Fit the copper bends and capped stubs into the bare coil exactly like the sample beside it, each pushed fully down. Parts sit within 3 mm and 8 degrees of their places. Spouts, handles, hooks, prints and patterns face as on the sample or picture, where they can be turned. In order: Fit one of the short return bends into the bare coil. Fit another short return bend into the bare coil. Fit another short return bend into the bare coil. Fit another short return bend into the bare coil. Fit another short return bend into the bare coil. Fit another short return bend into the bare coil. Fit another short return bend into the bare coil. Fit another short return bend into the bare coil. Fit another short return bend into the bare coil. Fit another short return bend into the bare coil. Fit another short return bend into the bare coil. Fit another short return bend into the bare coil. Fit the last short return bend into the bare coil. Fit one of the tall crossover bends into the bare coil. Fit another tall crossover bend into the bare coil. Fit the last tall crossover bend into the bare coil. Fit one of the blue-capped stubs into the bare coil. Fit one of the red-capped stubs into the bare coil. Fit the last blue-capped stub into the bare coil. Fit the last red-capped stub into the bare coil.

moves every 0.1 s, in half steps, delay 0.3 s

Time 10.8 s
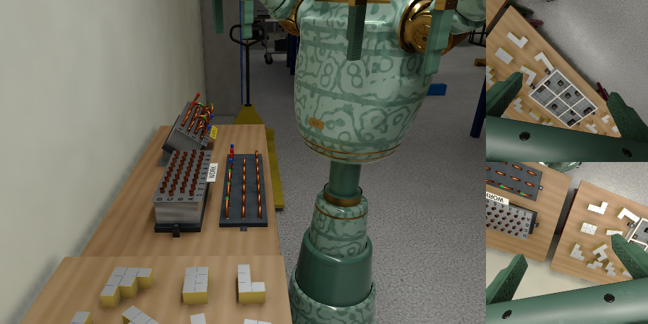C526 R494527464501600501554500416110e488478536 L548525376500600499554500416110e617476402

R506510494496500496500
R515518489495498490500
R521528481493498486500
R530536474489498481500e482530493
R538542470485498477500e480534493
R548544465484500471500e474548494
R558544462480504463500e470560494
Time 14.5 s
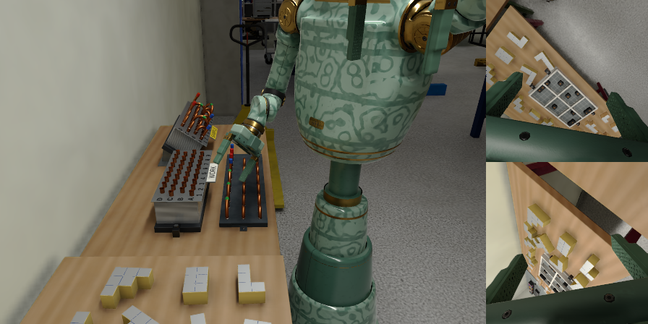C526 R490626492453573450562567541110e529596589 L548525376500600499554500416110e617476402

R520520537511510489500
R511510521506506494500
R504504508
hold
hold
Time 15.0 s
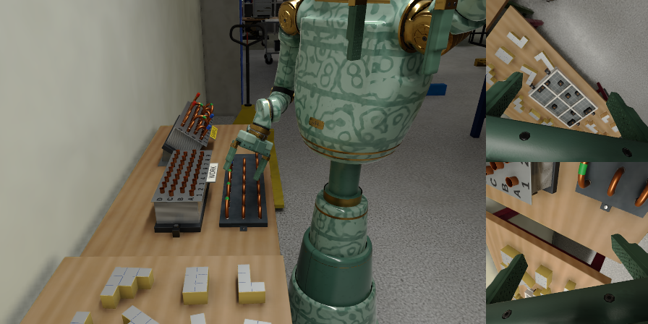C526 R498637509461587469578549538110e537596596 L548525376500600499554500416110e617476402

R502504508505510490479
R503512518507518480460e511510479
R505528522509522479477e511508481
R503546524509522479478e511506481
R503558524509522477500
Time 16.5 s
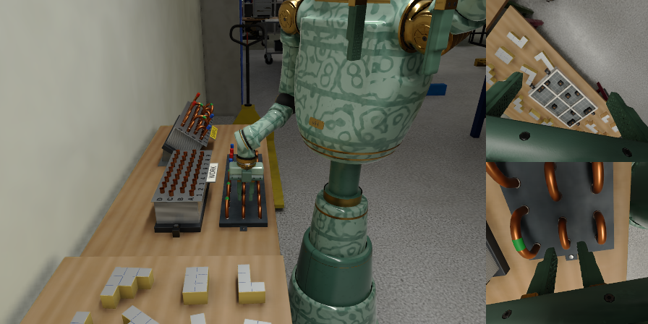C526 R500668520497600498600503502027e541600581 L548525376500600499554500416110e617476402

hold
hold
hold
R492506502
R486514501500500500496
R490522501
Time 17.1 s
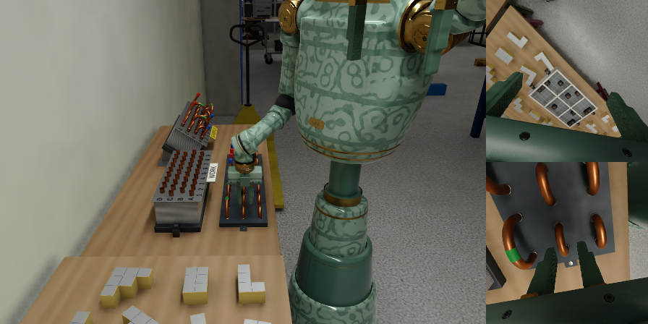C526 R501670521500600500600500499027e540601579 L548525376500600499554500416110e617476402

R496524500500498502495
R500522500
R502518500500500500500
R500510500
R500504500
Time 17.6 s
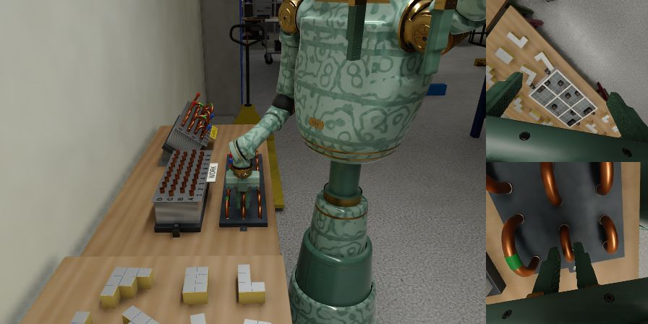C526 R499675521500600501600500500019e538601578 L548525376500600499554500416110e617476402

hold
R500500502500500500482
R500498500
hold
hold
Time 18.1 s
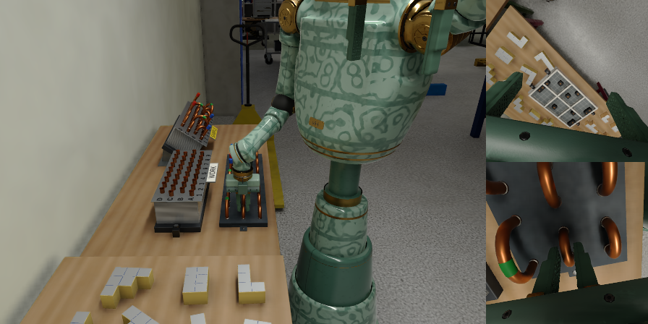C526 R499677521500600501600500499019e537601578 L548525376500600499554500416110e617476402

R500496500
R500476500
R500454502
R492438502
R482428499
R466422498
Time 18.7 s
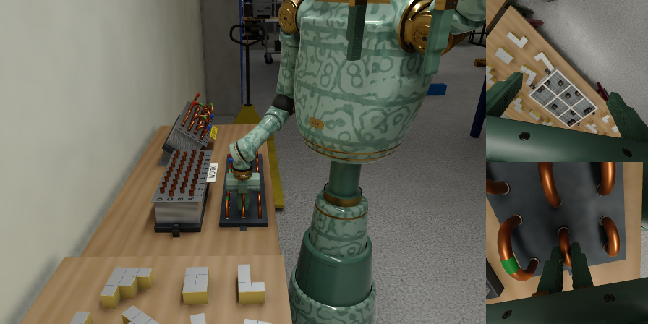C526 R499675521500600500600500499012e538601578 L548525376500600499554500416110e617476402

R454420499
R442424498
R432434496
R422444497
R414454497500500500500
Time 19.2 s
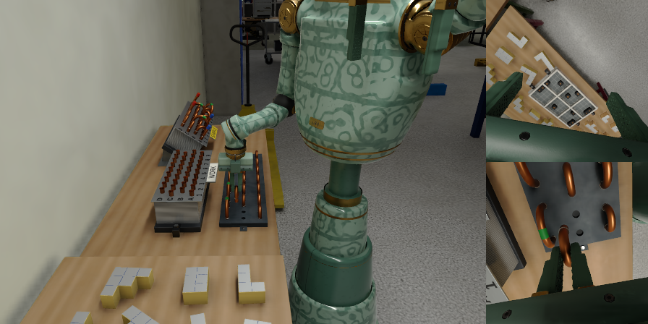C526 R492655521500600500600500499012e537601577 L548525376500600499554500416110e617476402

R410466496
R408476498
R404482498
R406490498
R412498499
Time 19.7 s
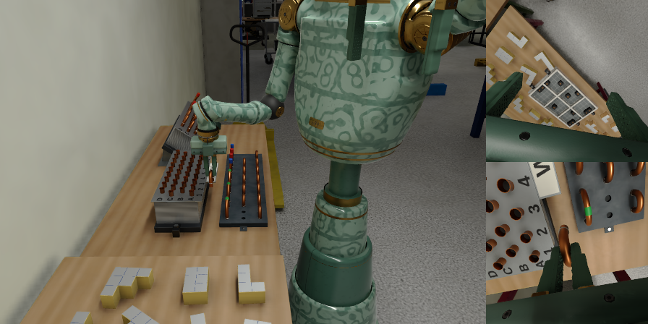C526 R470641520500600501600500500012e522599567 L548525376500600499554500416110e617476402

R418504499
R436510498498500502500
R454510499
R478506499
R494502500
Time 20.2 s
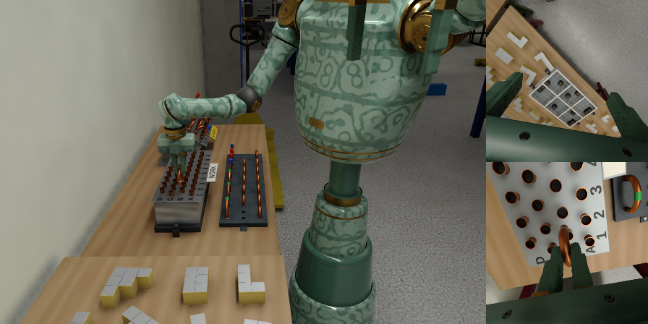C526 R445640519501600501600499500012e503590561 L548525376500600499554499416110e617476402

hold
hold
R504512502500500502500
R504524502
R504524502500500502500
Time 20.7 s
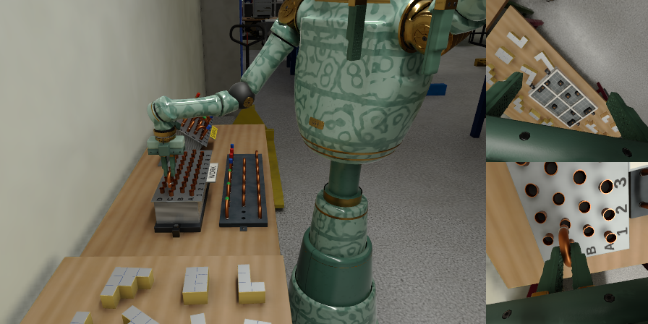C526 R438641519500600500600500499012e498586559 L548525376500600499554500416110e617476402

R502520500
R502518500
R500520500
R502524502
R504522502
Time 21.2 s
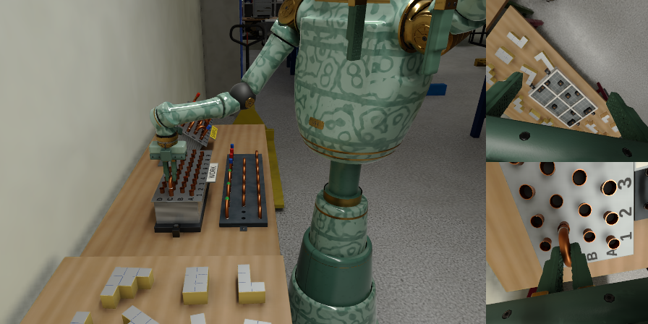C526 R439646519499600500600501499012e499587560 L548525376500600499554500416110e617476402

R504524504
hold
hold
R502514502
R502504502500500500510
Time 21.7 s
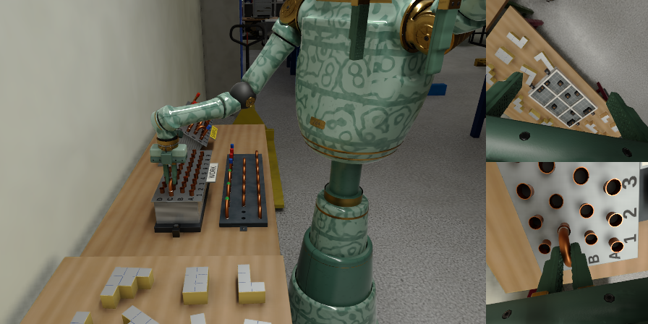C526 R439649519498600500600502499012e498586560 L549525376500600499554500416110e617476402

R502502502500500500509
hold
hold
R502494500
R500474500
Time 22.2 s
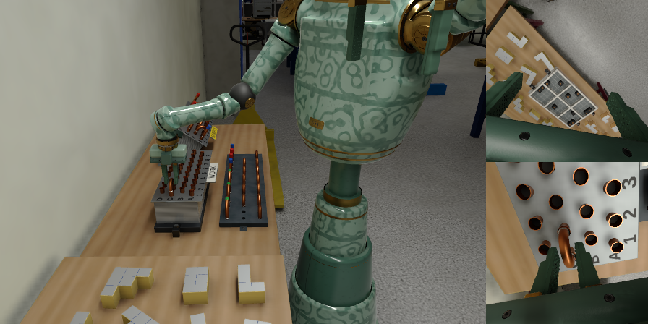C526 R439649519499600500600501499021e499587560 L548526376500600499554500416110e617476402

R504456500
R532460502
R566478502500500498506
R588498501
R600512502
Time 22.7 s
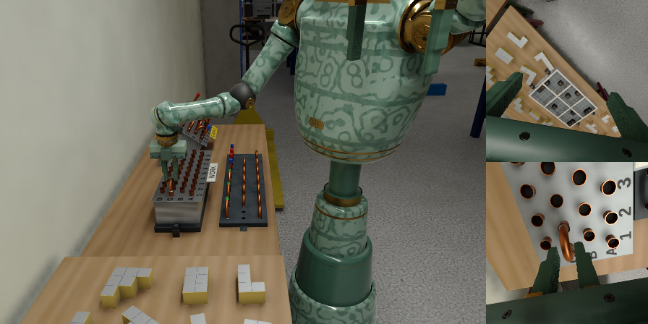C526 R439644519498600500600502500021e499587560 L548525376500600499554500416110e617476402

R604520502
R604526502
R602530502
R602534502
R600538502
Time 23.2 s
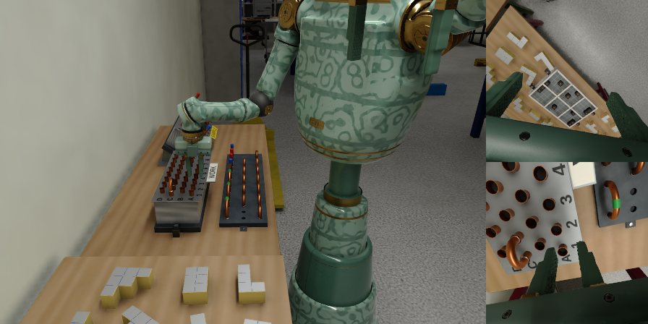C526 R462643519498600500600502499027e517597567 L548525376500600499554500416110e617476402

R596540502
R594544504500500498500
R590550504
R582554503
R574556503
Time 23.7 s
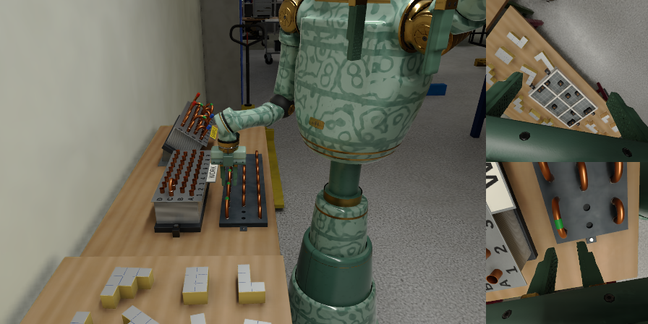C526 R490653520499600500600501499027e536601576 L548525376500600499554500416110e617476402

R554554501
R536546502
R518524501
hold
hold
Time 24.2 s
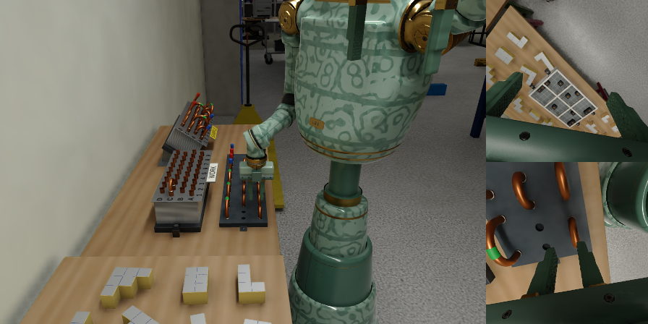C526 R511667521499600500600501499027e546600582 L548525376500600499554500416110e617476402

R500500502
R500502502502500498496
R500516502
R498530500500500500496
R498530500
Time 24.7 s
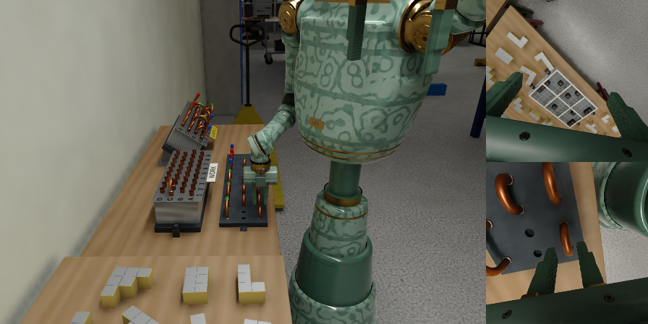C526 R513671521500600500600500499026e547600583 L548525376500600499554500416110e617476402

R498522500
R500510500
hold
hold
R500500502500500500481
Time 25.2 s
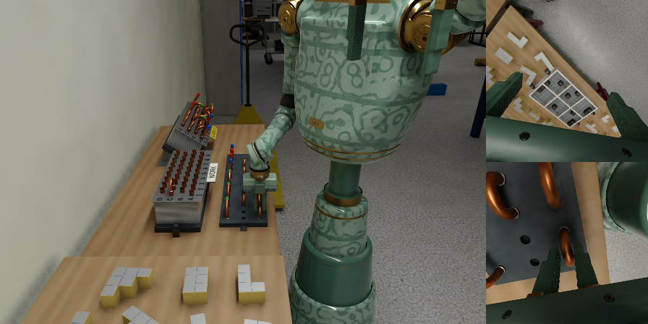C526 R513677521500600500600500499019e545600581 L548525376500600499554500416110e617476402

hold
hold
hold
R502488500
R502466500
R490446499
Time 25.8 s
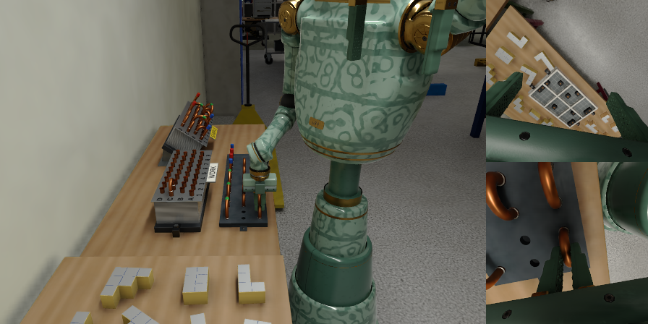C526 R513677521500600500600500499012e545600581 L548525376500600499554500416110e617476402

R468436500
R448432501
R434432502
R426434503
R420436503
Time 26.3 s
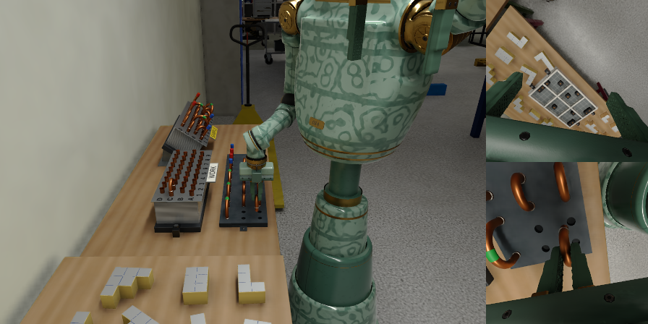C526 R508665521500600500600500499012e546600582 L548525376500600499554500416110e617476402

R418438503
R416444503
R414448503500500500500
R410450502
R408452504
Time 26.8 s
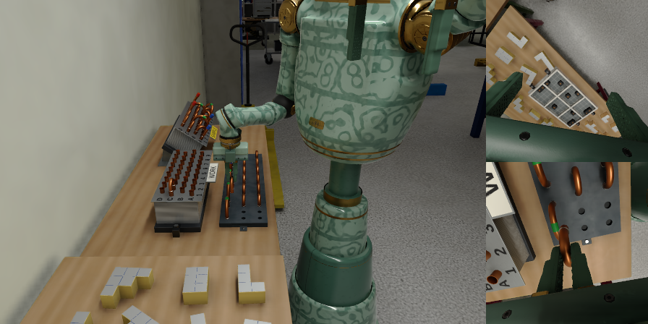C526 R487647522500600500600500500012e537601575 L548525376500600499554500416110e617476402

R408456504
R406464504
R404468504
R402478504
R400492504
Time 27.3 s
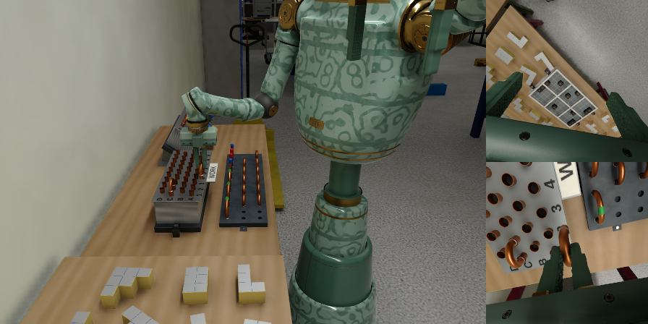C526 R462635522501600500600499500012e519598566 L548525376500600499554500416110e617476402

R408512502
R426538503
R452550505
R476550503
R492536502
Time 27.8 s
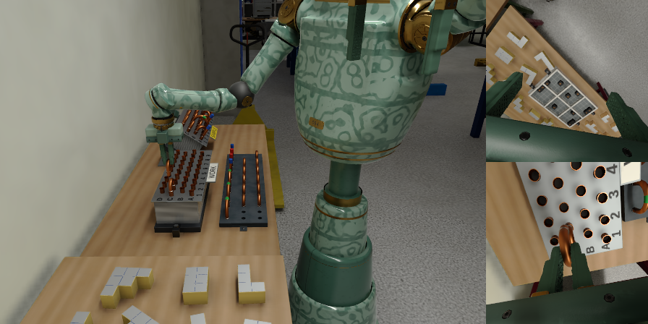C526 R436634523501600501600499500012e498586561 L548525376500600499554499416110e617476402

R498518502
R500506502500500502500
hold
hold
hold
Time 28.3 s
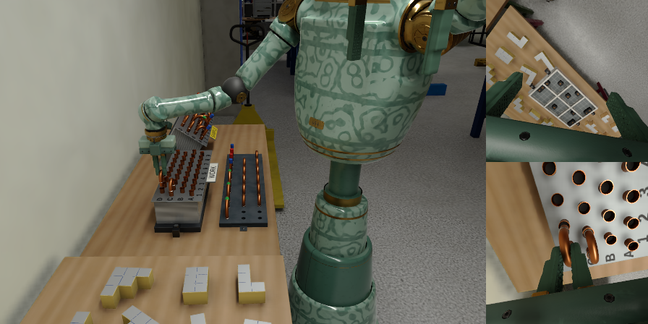C526 R430643524500600500600500500012e492582559 L548525376500600499554500416110e617476402

R502506500500500502500
R502512500500500504500
R502514500
R500514500
R500516500
R502520500
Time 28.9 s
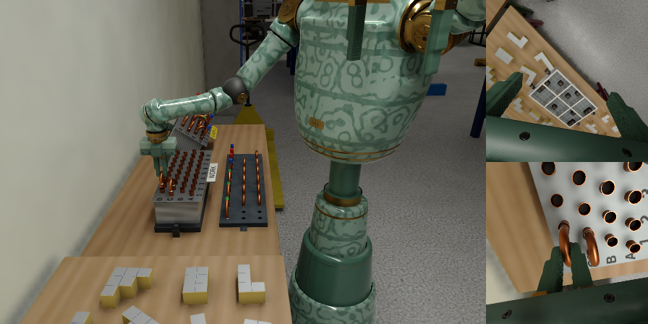C526 R431645524499600500600501500012e493583560 L548525376500600499554500416110e617476402

R502526500
R504528500
R506528502
hold
hold
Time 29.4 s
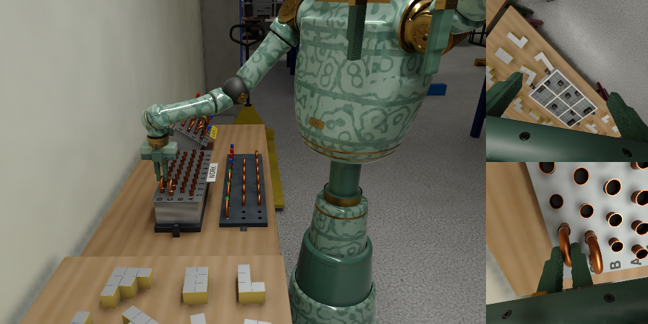C526 R430648524498600500600502500012e493582559 L548525376500600499554500416110e617476402

hold
R504516502
R502504500498500498510
R502502500498500498509
hold
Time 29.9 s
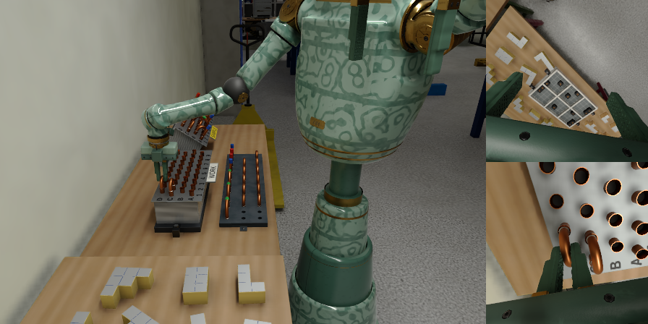C526 R430648524497600500600503500012e493582559 L549525376500600499554500416110e617476402

R502496500500500500500
R502492500
R500474500
R504458502
R530462508
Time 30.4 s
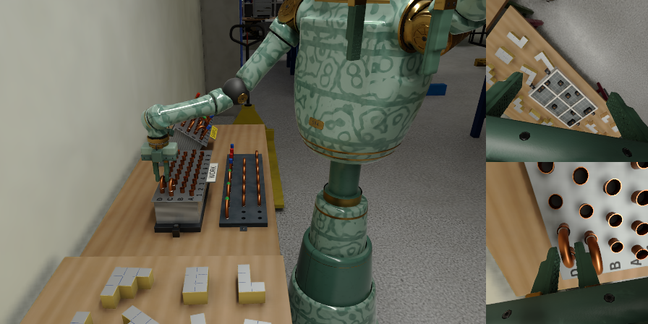C526 R431649524498600500600502500021e493583560 L548525376500600499554500416110e617476402

R561476516500500498506
R585492523
R595506526
R599518524e582542539
R599524524
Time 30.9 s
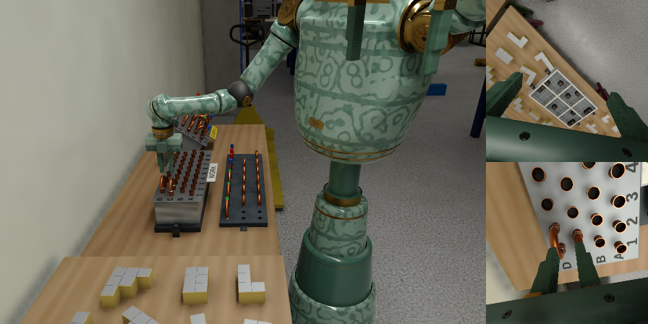C526 R437641525498600500600502500027e499587564 L548526376500600499554500416110e617476402

R597530524
R597534524
R595538524
R593542524
R587548523502500498500
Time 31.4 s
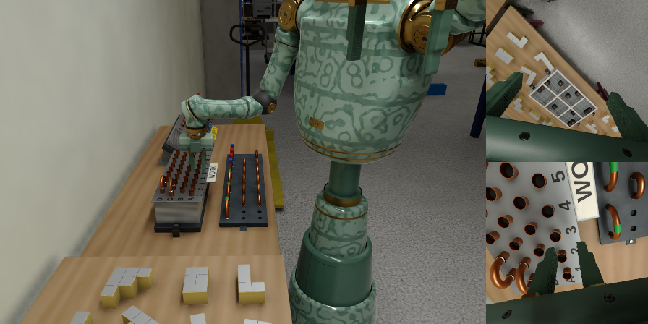C526 R463645532498600500600502500027e520597576 L548525376500600499554500416110e617476402

R583552521
R575558519500500498500
R563562516
R545558513
R528546508
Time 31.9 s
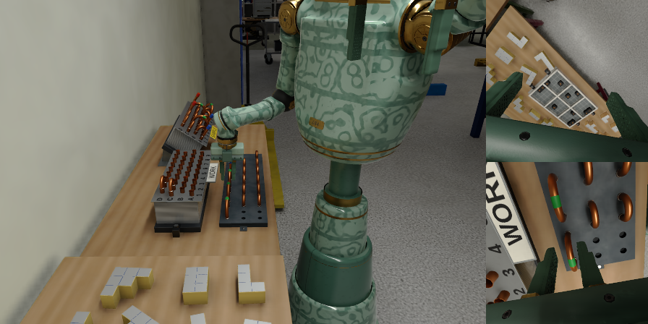C526 R488657538499600500600501499027e539598589 L548525376500600499554500416110e617476402

R514526503
R506508502
hold
hold
R500516498500500498496
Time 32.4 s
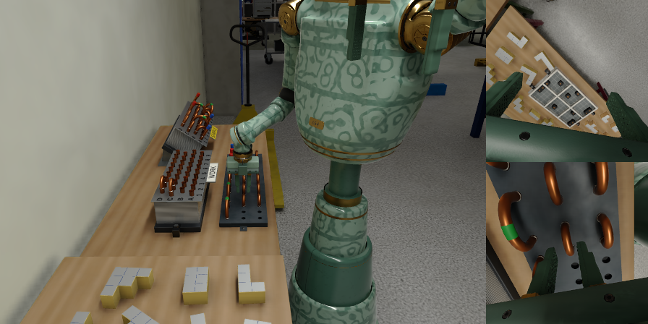C526 R499670541500600500600500499027e545597593 L548525376500600499554500416110e617476402

R500532498500500498492
R500530498
R500520498
R500510500
hold
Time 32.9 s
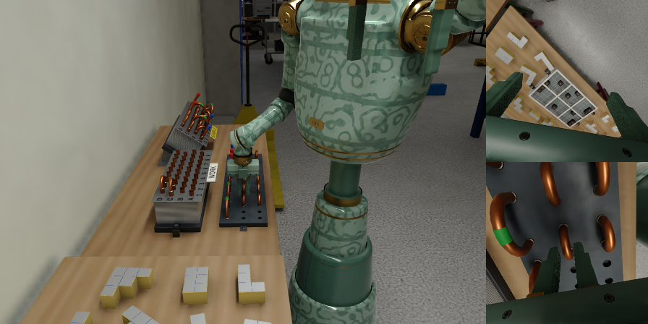C526 R499674541501600500600499499019e544598592 L548525376500600499554500416110e617476402

hold
R500500500500500500481
hold
hold
hold
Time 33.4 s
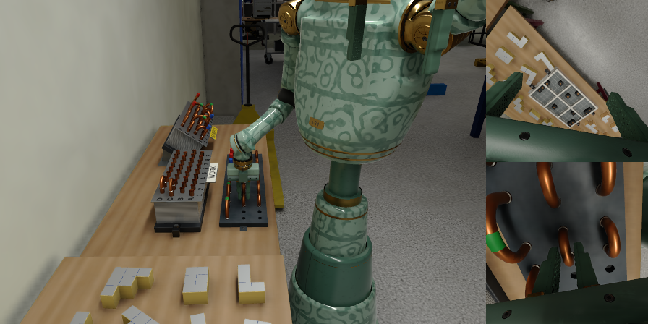C526 R499677540501600500600499499019e543598591 L548525376500600499554500416110e617476402

R500496500
R500476500e512500501
R500454500500502500500
R494442498500514500500
R484436495500528500500
